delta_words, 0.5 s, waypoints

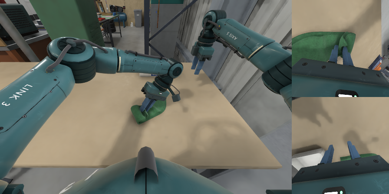R 260 258 488, -1 100 0, -3 0 -100, 44. L -6 352 299, -50 83 -25, -74 -56 -36, 16. Base. Head 0 43. Camera 377, 0 68 73, 100 0 0

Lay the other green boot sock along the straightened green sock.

R right 0 L right 7 up 24 away 4 tipaway 2 tipright 5 open 16 B500500500 E499500
